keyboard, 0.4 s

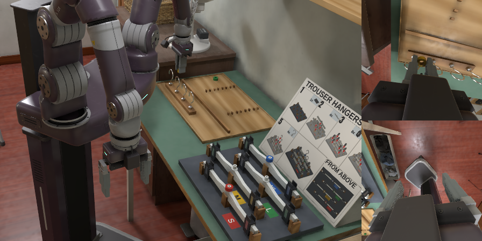R -95 720 840, 0 100 0, -86 0 -52, 94. L 45 824 1722, 0 100 2, 44 1 -90, 21. Base. Camera 931, 3 53 85, 100 -6 0

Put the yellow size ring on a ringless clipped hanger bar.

L> d34 r38 s75 q10 x21
